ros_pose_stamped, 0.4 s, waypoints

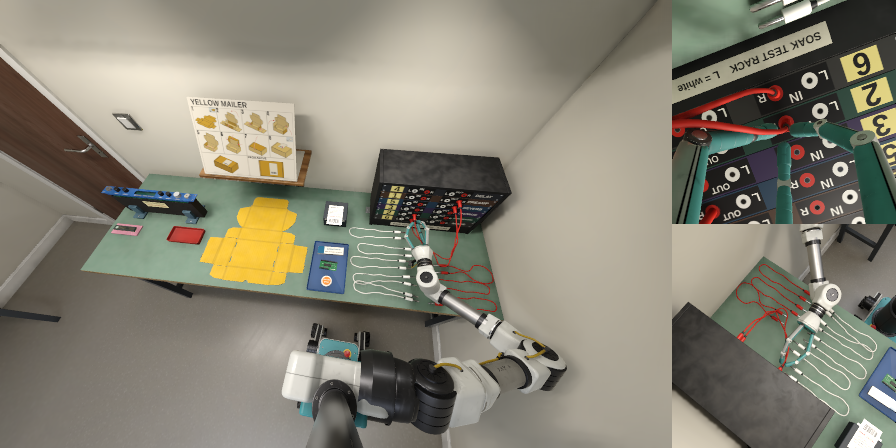R 658 -283 952, 98 8 -17, 8 65 76, 14, tips 0 -14 200, 12 7 200, -11 6 199. Base. Camera 74 1 1862, 50 8 -86, 16 -99 -1
pose: {position: {x: 0.6582, y: -0.2826, z: 0.9522}, orientation: {x: 0.297, y: 0.705, z: 0.298, w: 0.571}}
gripper: {position: 0.0143}
thumb: {thumb_x: 0.0000, thumb_y: -0.0143, thumb_z: 0.1995}
index: {index_x: 0.0122, index_y: 0.0067, index_z: 0.1999}
middle: {middle_x: -0.0107, middle_y: 0.0063, middle_z: 0.1992}
base: {forward: 0.0000, left: 0.0000, turn_left: 0.000}

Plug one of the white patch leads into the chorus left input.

pose: {position: {x: 0.6172, y: -0.2720, z: 0.9734}, orientation: {x: 0.388, y: 0.754, z: 0.283, w: 0.447}}
gripper: {position: 0.0155}
thumb: {thumb_x: 0.0000, thumb_y: -0.0145, thumb_z: 0.1995}
index: {index_x: 0.0121, index_y: 0.0068, index_z: 0.2000}
middle: {middle_x: -0.0119, middle_y: 0.0068, middle_z: 0.1995}
base: {forward: -0.0001, left: 0.0000, turn_left: 0.000}
